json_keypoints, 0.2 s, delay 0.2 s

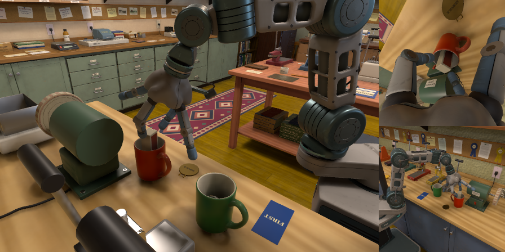R 504 419 996, 35 15 -92, -15 98 11, 51, tips 0 -35 157, 123 0 139, 0 35 157, -123 0 139. Camera 84 744 1269, 60 -66 -45, -73 -68 2
{"arm": {"points": [461.4, 400.3, 1106.9, 509.5, 383.8, 992.5, 498.5, 453.7, 1000.0], "thumb": [0.0, -35.4, 157.1], "index": [123.3, 0.0, 138.8], "middle": [0.0, 34.8, 157.4], "ring": [-123.0, 0.0, 139.1]}}

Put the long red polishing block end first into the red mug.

{"arm": {"points": [442.9, 379.6, 1161.8, 491.0, 362.7, 1047.4, 480.0, 433.2, 1054.9], "thumb": [0.0, -35.1, 157.0], "index": [123.9, 0.0, 138.8], "middle": [0.0, 34.7, 157.3], "ring": [-123.7, 0.0, 138.8]}}
